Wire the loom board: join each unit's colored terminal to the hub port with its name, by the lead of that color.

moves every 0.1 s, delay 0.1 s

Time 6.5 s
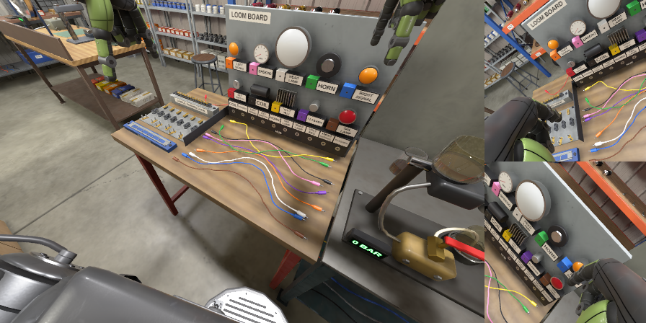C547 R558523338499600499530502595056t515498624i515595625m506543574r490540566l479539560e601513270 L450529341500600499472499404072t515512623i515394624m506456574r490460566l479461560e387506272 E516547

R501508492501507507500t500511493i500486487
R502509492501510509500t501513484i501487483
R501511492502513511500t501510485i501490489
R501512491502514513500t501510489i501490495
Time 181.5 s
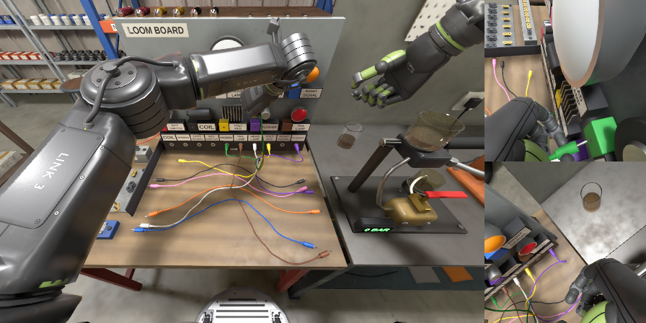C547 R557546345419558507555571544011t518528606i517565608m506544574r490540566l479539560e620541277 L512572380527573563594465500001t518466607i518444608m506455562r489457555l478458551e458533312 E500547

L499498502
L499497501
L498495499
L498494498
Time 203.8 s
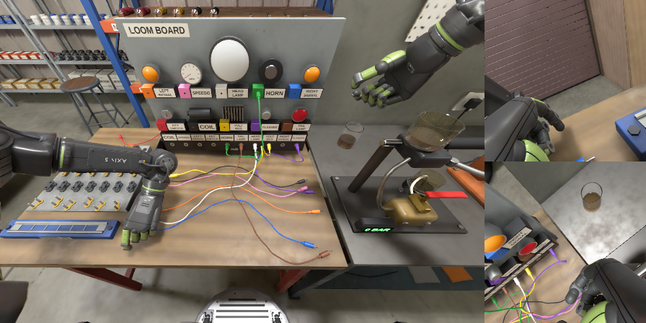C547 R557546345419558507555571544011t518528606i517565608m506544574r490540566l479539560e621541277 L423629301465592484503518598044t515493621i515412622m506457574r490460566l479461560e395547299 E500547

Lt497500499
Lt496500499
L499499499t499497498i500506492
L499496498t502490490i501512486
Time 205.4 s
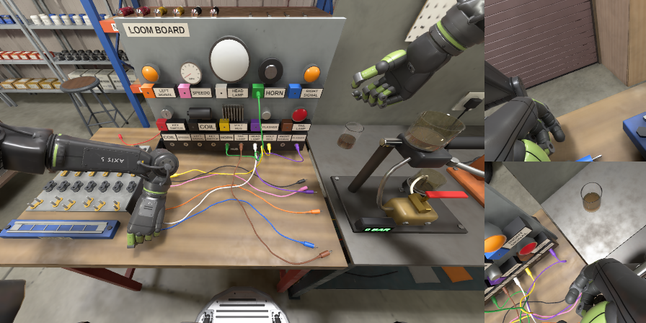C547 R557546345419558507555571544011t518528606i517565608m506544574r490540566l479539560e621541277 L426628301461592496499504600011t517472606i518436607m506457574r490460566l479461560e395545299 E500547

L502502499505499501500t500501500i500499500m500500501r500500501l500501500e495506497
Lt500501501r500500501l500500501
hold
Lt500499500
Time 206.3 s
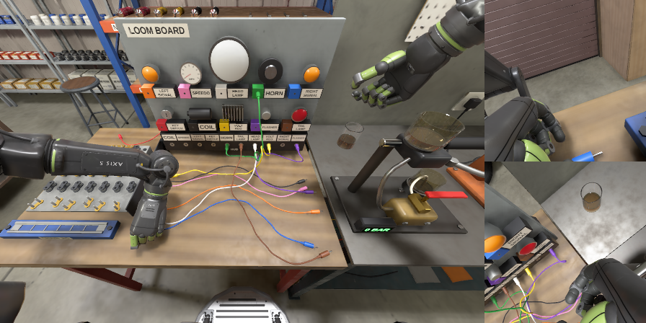C547 R557546345419558507555571544011t518528606i517565608m506544574r490540566l479539560e621541277 L426630302461592498495500600011t517472606i518435607m506457575r490460566l478461560e393547297 E500547

L495501500500495500500
L495501500500495500500
L495501500500495500500
L494501500500496499500
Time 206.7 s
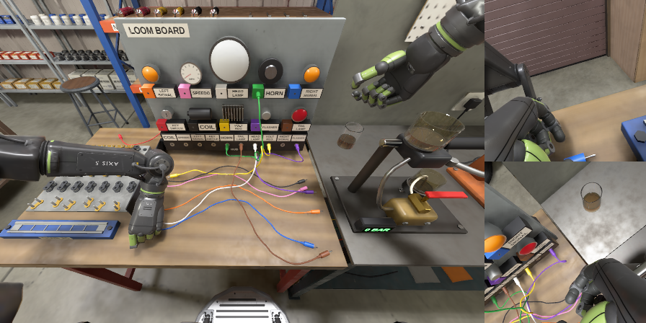C547 R557546345419558507555571544011t518528606i517565608m506544574r490540566l479539560e621541277 L424630302461592495487500599011t517472606i518435607m506457575r490460566l478461560e391548296 E500547

L495502500500496499500
L497503500
L499504499
L500505499
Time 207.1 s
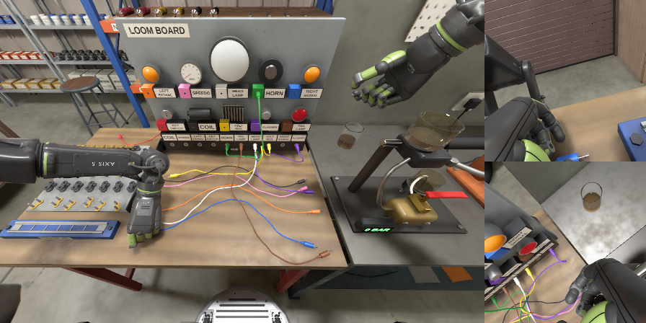C547 R557546345419558507555571544011t518528606i517565608m506544574r490540566l479539560e621541277 L422632302462592493484500599011t517472606i518435607m506457575r490460566l478461560e390549295 E500547

L500505499
L500504499
L500504499
L499498499
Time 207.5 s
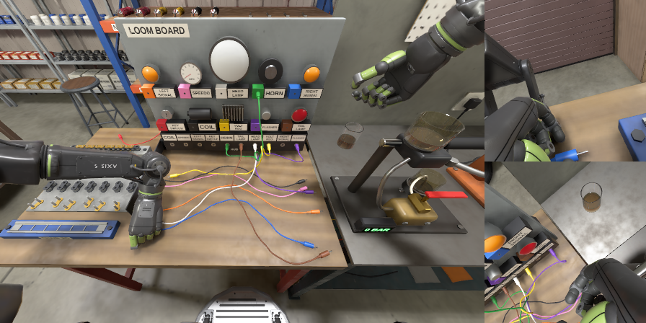C547 R557546345419558507555571544011t518528606i517565608m506544574r490540566l479539560e621541277 L422634302462592494484500599011t518471606i518435607m506457575r490460566l478461560e390550295 E500547

hold
L500497499
hold
hold
hold
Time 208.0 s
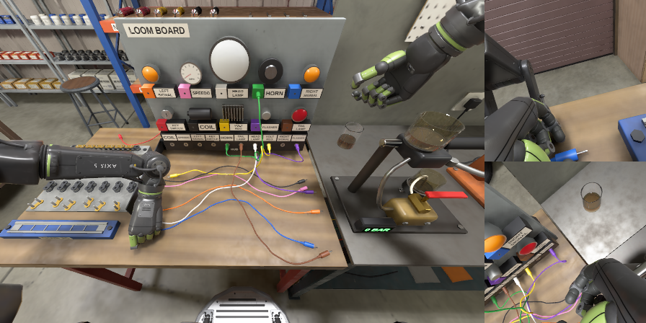C547 R557546345419558507555571544011t518528606i517565608m506544574r490540566l479539560e621541277 L422633302462592493484500599011t517471606i518435607m506457575r490460566l478461560e390550295 E500547

L500494499500501500500
L500490499500503501500
L502488500501506501500
L504489501501507500500
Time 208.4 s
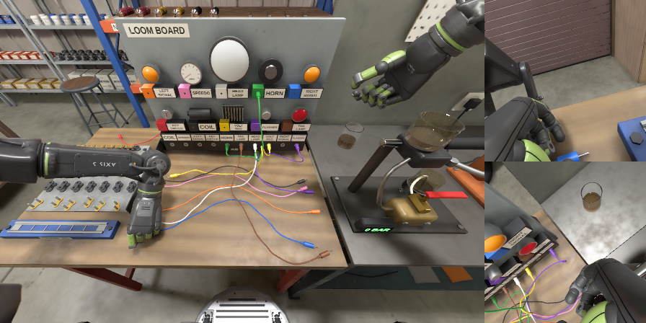C547 R557546345419558507555571544011t518528606i517565608m506544574r490540566l479539560e621541277 L423630302461592496489500599011t517471606i518435607m506457575r490460566l478461560e390548295 E500547

L506493502500507500500
L507497502500507500500
L507501502500505500500
L506503502500503500500
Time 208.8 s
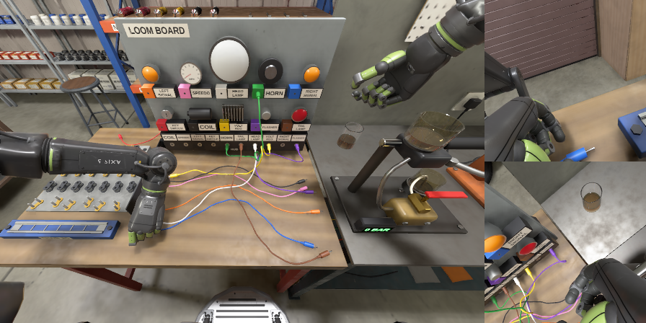C547 R557546345419558507555571544011t518528606i517565608m506544574r490540566l479539560e621541277 L426629304461592499498500600011t517471606i518435607m506457575r490460566l478461560e393547298 E500547

hold
hold
L500500499
hold
L499499499499500500500t499506500i499494500
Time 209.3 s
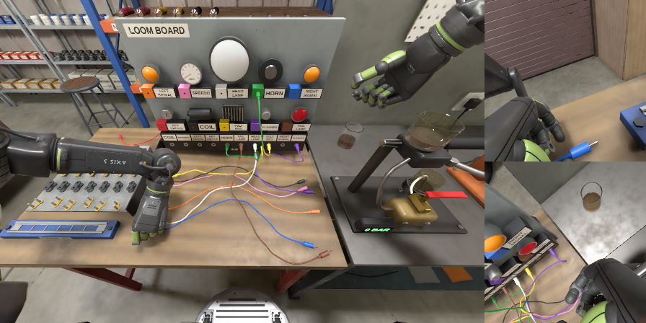C547 R557546345419558507555571544011t518528606i517565608m506544574r490540566l479539560e621541277 L427629304461592500499500600011t517471606i518435607m506457575r490460566l478461560e394548299 E500547

L499494498495500498500t498515505i498483507
L499489496491499497500t497517512i498481514
L498487494489498497500t498517514
L498488495489498497500t498510509i500494506
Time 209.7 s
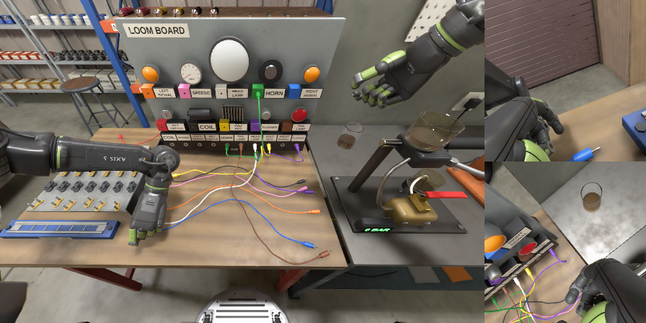C547 R557546345419558507555571544011t518528606i517565608m506544574r490540566l479539560e621541277 L427626303464593489498511599039t515490618i515415620m506457575r490460566l478461560e394548298 E500547

L499492496492499497500t500504503i500497502
Lt499500500
Lt500501500
Lt501501500
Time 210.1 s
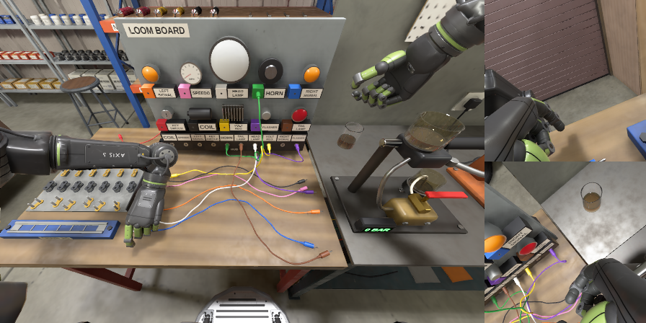C547 R557546345419558507555571544011t518528606i517565608m506544574r490540566l479539560e621541277 L427624301466592482497518598045t514494621i515411622m506457575r490460566l478461560e394548298 E500547

Lt501501500
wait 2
L499500499
Lt499500500
hold
Lt501500500
Lt501500500
L499500493
L497501482
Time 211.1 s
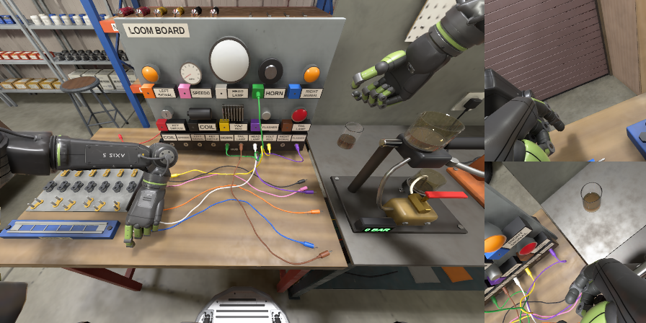C547 R557546345419558507555571544011t518528606i517565608m506544574r490540566l479539560e621541277 L426624301466592482497518598045t515494621i515411622m506457575r490460566l478461560e393548298 E500547

L495502473
L494501470
L495502477
L498504489
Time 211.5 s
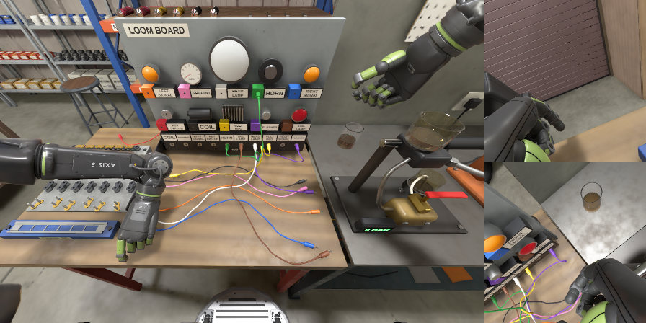C547 R557546345419558507555571544011t518528606i517565608m506544574r490540566l479539560e621541277 L425625291466592482497518598045t515494621i515411622m506457575r490460566l478461560e388549293 E500547

L500506497
L500506500
L500505500e503500503
L500505499
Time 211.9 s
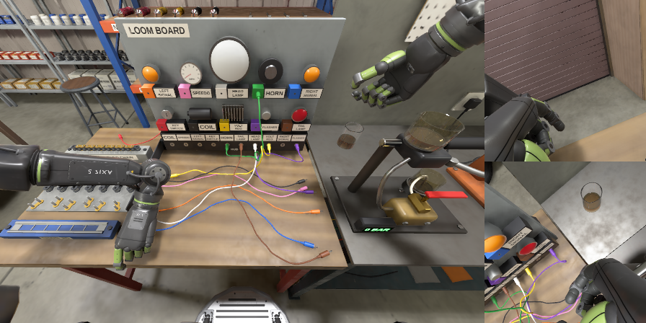C547 R557547345419558507555571544011t518528606i517565608m506544574r490540566l479539560e621541277 L424628289466592482497518598045t515494621i515411622m506457575r490460566l478461560e389550294 E500547

L500504495
L500502489t501500500
L499501484
L499501483t500500501
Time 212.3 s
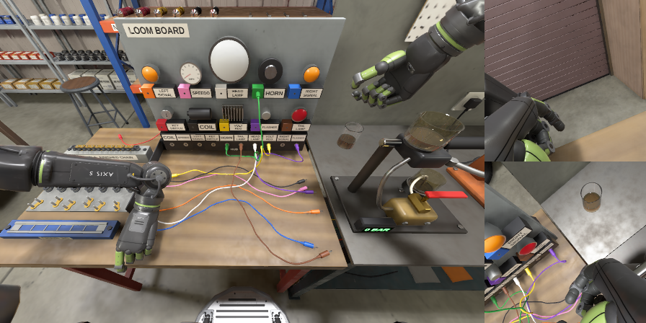C547 R557546345419558507555571544011t518528606i517565608m506544574r490540566l479539560e621541277 L424629287466593483497517598046t517495621i515411622m506457575r490460566l478461560e387550293 E500547

L499497489
L499491498t499500500
L499489510t496499500
L499492520
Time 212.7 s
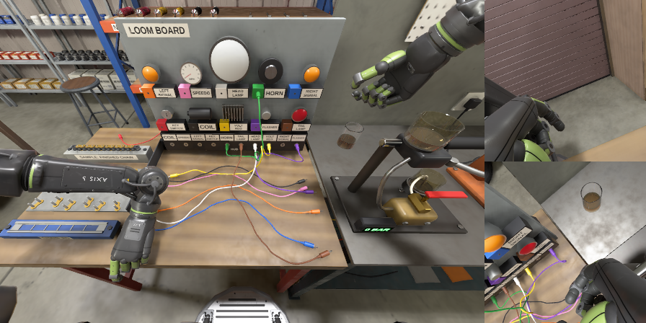C547 R557546345419558507555571544011t518528606i517565608m506544574r490540566l479539560e621541277 L425627285466593482497518598046t517495622i515411622m506457575r490460566l478461560e387549292 E500547

L499496525
L499498527500500501500t501500500
L499500520
L500503509t502501500
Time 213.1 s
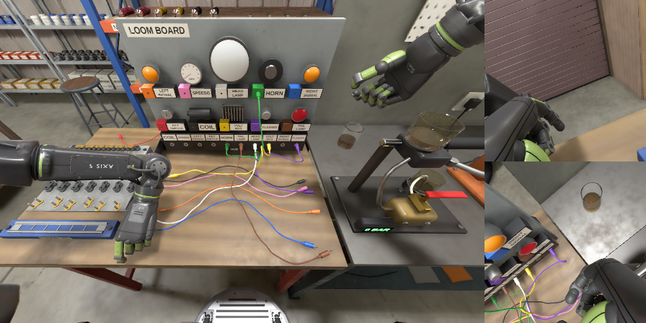C547 R557546345419558507555571544011t518528606i517565608m506544574r490540566l479539560e621541277 L424625296466592482497518598045t515494622i515411622m506457575r490460566l478461560e390549295 E500547

L500505501t500500499
L499505499
L499505499t498500500
L500506499t499500500
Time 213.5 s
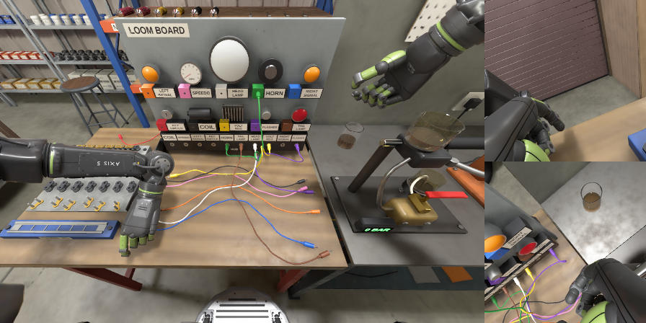C547 R557546345419558507555571544011t518528606i517565608m506544574r490540566l479539560e621541277 L424628297466592482497518598045t515494621i515411622m506457575r490460566l478461560e391550296 E500547

L500504503
L499502508t502500500
L499501513t501502500e507498506
L499501515
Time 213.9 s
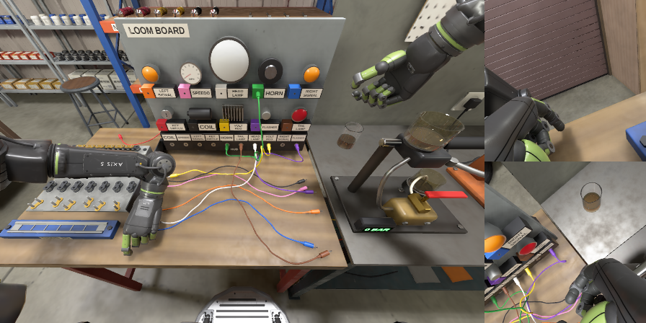C547 R557546345419558507555571544011t518528606i517565608m506544574r490540566l479539560e621541277 L424629299466592482497518598042t516491621i515411622m506457575r490460566l478461560e393550298 E500547

L499500512t500504500
L499500505t498505500
hold
Lt497504500
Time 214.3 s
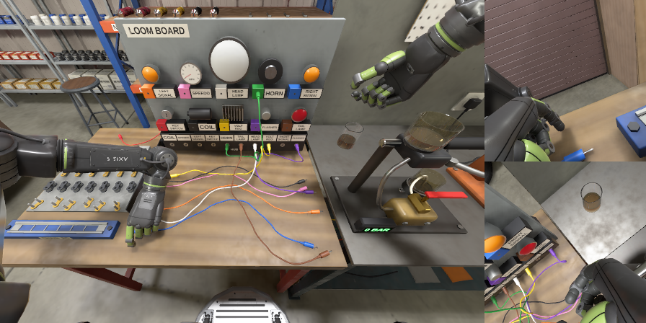C547 R557547345419558507555571544011t518528606i517565608m506544574r490540566l479539560e621541277 L424629303466592482497518598044t517493621i515411622m506457575r490460566l478461560e394550299 E500547

Lt496503500
L499499499t498495495i501511486
L499496498t499488486i501512485
L500494497i501510488
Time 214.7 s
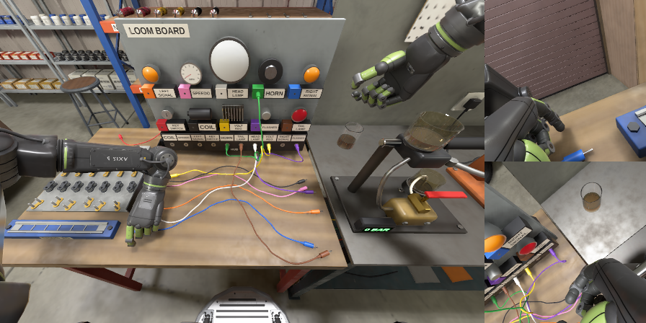C547 R557547345419558507555571544011t518528606i517565608m506544574r490540566l479539560e621541277 L424629303466592482497518598037t516490618i516420615m506457575r490460566l478461560e394550299 E500547

L500493496t501492491i501509497
L500494497501500500500t501493497i501510500
L501498498503500501500t501490499i500505500
L502501499505500501500t500495500
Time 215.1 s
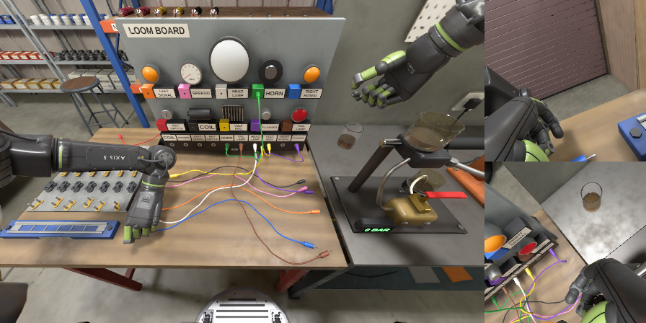C547 R557547345419558507555571544011t518528606i517565608m506544574r490540566l479539560e621541277 L424627302466592483497517599018t517478607i517432608m506457575r490460566l478461560e393549298 E500547

L502502500505500501500t500499499i501504498m500500498r500500499l501500499
L502502500505500501500t500501500i500503500m500500499
L503502500505500502500t500499500
L503502500505500502500t500498500i500502500
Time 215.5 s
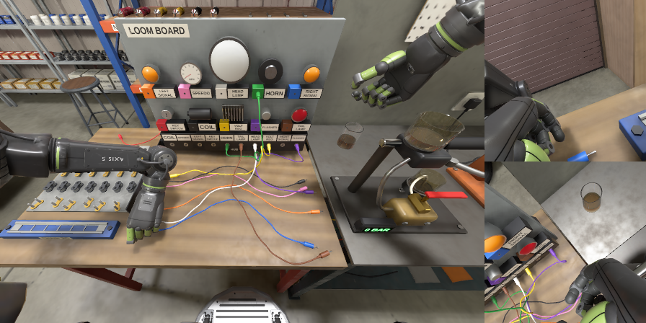C547 R557547345419558507555571544011t518528606i517565608m506544574r490540566l479539560e621541277 L425628303464593490497510600013t517474606i518435607m506457573r490460566l479461559e393548298 E500547

L502502500505500502500t501491497i502509496m500500498r500499498l500500498
L502502499505500501500t501499500i500499500m500500501r500500501l500500501
L502502499505500501500r500500501l500500501
L502502500504500501500i499495502
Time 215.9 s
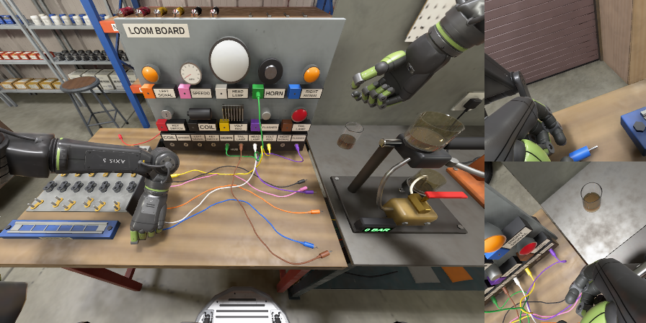C547 R557547345419558507555571544011t518528606i517565608m506544574r490540566l479539560e621541277 L426629303461592497497502600007t518470605i518438606m506457573r490460565l479461559e394548298 E500547

hold
hold
L499499499
hold
L498500498
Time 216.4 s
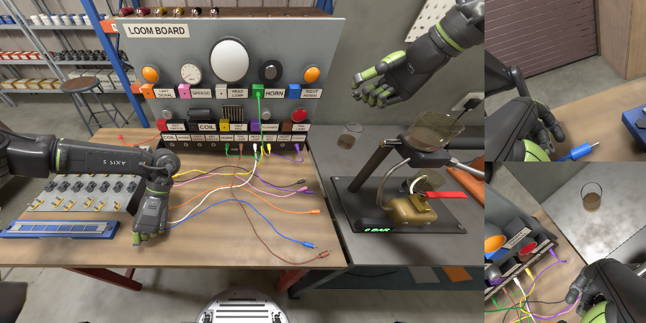C547 R557547345419558507555571544011t518528606i517565608m506544574r490540566l479539560e621541277 L427630304461592499497500600011t518472606i518435608m506457574r490460566l479461560e394548298 E500547

L496500498
L495501498
L494501497
L494501497
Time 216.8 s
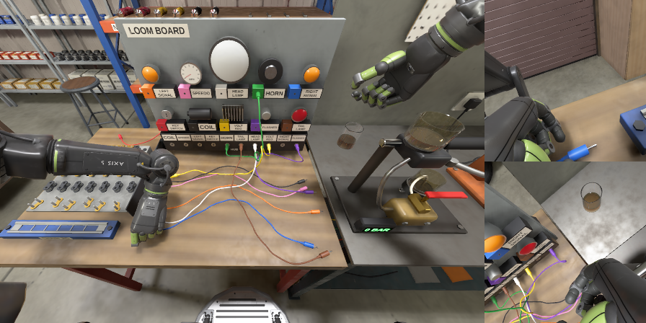C547 R557547345419558507555571544011t518528606i517565608m506544574r490540566l479539560e621541277 L425630303461592499497500600011t518472606i518435608m506457574r490460566l479461560e393548297 E500547

L494501497499500500500
L496502498
L498504498
L499504499
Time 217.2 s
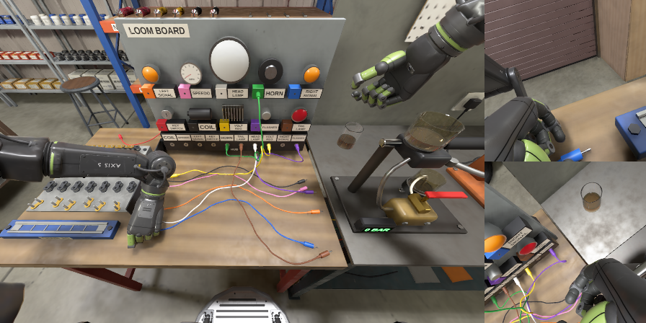C547 R557547345419558507555571544011t518528606i517565608m506544574r490540566l479539560e621541277 L423631303461592498497501600011t518472606i518435608m506457574r490460566l479461560e392549297 E500547

L499504499
L500505499
L500505499
L500504499
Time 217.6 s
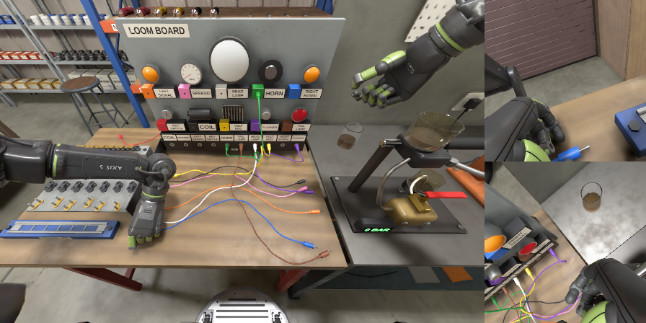C547 R557547345419558507555571544011t518528606i517565608m506544574r490540566l479539560e621541277 L423634302461592498497501600011t518472606i518435608m506457574r490460566l479461560e392550297 E500547

L500504499
L500505499
L500499499
Lt499500501
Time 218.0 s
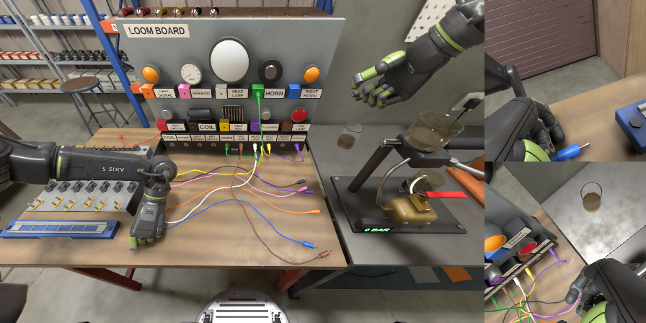C547 R557547345419558507555571544011t518528606i517565608m506544574r490540566l479539560e621541277 L423635303460592498497500600011t519472606i518435607m506457574r490460566l479461560e392551297 E500547

hold
hold
hold
hold
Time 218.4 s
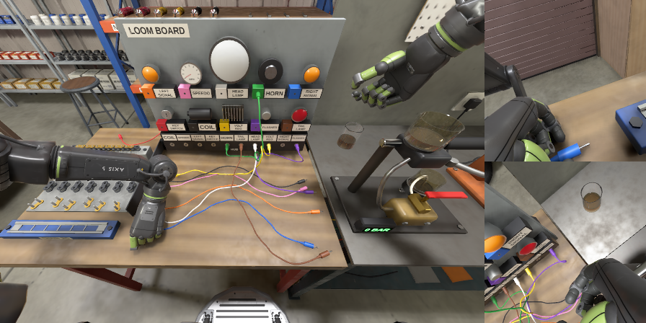C547 R557547345419558507555571544011t518528606i517565608m506544574r490540566l479539560e621541277 L423635302461592498497500600011t518472606i518435608m506457574r490460566l479461560e392551297 E500547

Lt499495500i500504500
Li500505500
Lt500496500
L499500499t500498500i501505500
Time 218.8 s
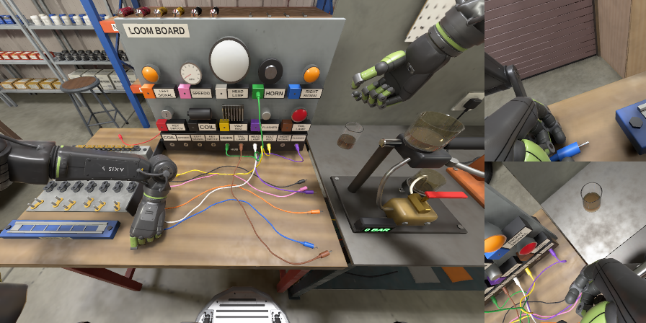C547 R557547345419558507555571544011t518528606i517565608m506544574r490540566l479539560e621541277 L423635302461592498497500600005t517468606i518438608m506457574r490460566l479461560e392551297 E500547

Li500505500
Lt500498500i501505500
Lt500501500i500501500
Lt500498498i500502498m500500498r500500499l500500499
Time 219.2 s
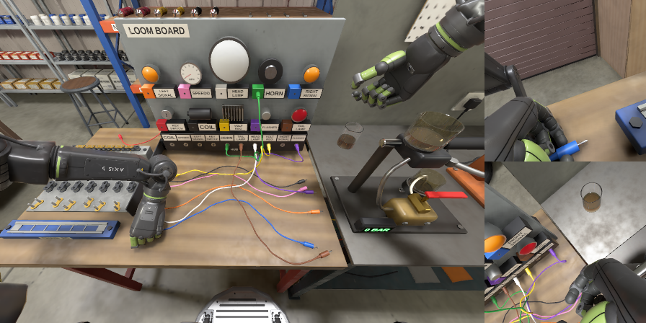C547 R557547345419558507555571544011t518528606i517565608m506544574r490540566l479539560e621541277 L423635302461592498497500600002t518467607i518442608m506457574r490460566l479461560e392551297 E500547

Lt501496497i501504497m500500497r500500497l500500497
Lm500500497l501500497
Lt500499499i500501499m500500497r500500497
L500500499t500501500m500500497r500500497l501499498
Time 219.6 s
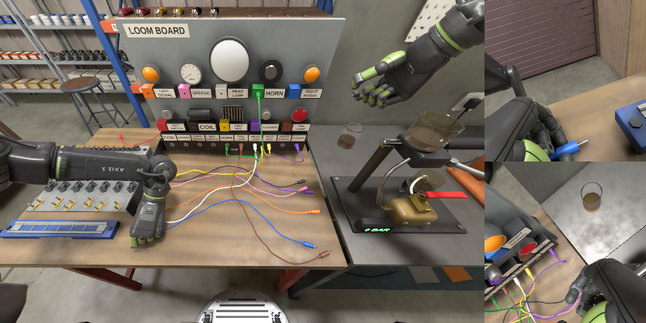C547 R557547345419558507555571544011t518528606i517565608m506544574r490540566l479539560e621541277 L423635302461592498497501600001t518466605i519443607m506457571r490460563l479461557e392551297 E500547

Lm500500497l500500498
L500501500t500499500i501502500m500500497r500499498l500499498
Li500502500m500499498
L499500500r500499499
